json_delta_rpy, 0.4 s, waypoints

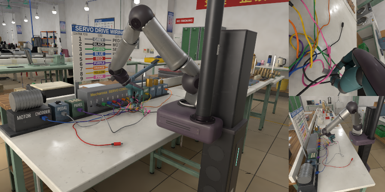R 399 6 73, -30 8 -95, -25 -97 0, 4, tips 15 33 124, 16 58 125, 7 45 63, -10 42 56, -22 42 51. Base. Camera -340 811 403, 63 -74 -25, -75 -66 4

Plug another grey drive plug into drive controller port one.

{"arm": {"position": {"x": -8.2, "y": 14.3, "z": -0.5}, "rotation": {"roll": -0.9, "pitch": -2.9, "yaw": 20.1}, "grip": 0.00, "thumb": {"thumb_x": 2.1, "thumb_y": 17.8, "thumb_z": -6.1}, "index": {"index_x": 3.1, "index_y": -17.6, "index_z": -7.0}, "middle": {"middle_x": 0.0, "middle_y": 0.0, "middle_z": -0.1}, "ring": {"ring_x": -0.2, "ring_y": 0.2, "ring_z": -0.1}, "little": {"little_x": 0.3, "little_y": -0.1, "little_z": 0.2}}, "base": {"forward": -0.1, "left": 0.4, "turn_left": 0.0}}
